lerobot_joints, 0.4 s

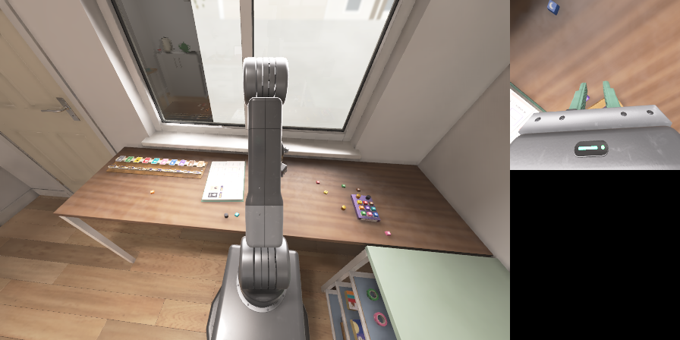R joints -5 46 100 -13 26 48, 546 -40 67, 15 -9 -98, -52 -85 0, 30. Torso joints 434. Base. Camera -87 8 739, 71 7 -70, 10 -100 0
{"j1.pos": -5.4, "j2.pos": 46.4, "j3.pos": 99.9, "j4.pos": -13.2, "j5.pos": 26.2, "j6.pos": 48.2, "grip.pos": 27, "t1.pos": 433.8, "forward.pos": 0.0, "left.pos": 0.0, "turn_left.pos": 0.0}

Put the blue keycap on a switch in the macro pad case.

{"j1.pos": -1.2, "j2.pos": 52.5, "j3.pos": 83.3, "j4.pos": -0.5, "j5.pos": 28.4, "j6.pos": 1.5, "grip.pos": 28, "t1.pos": 433.8, "forward.pos": 0.0, "left.pos": -0.1, "turn_left.pos": 0.0}
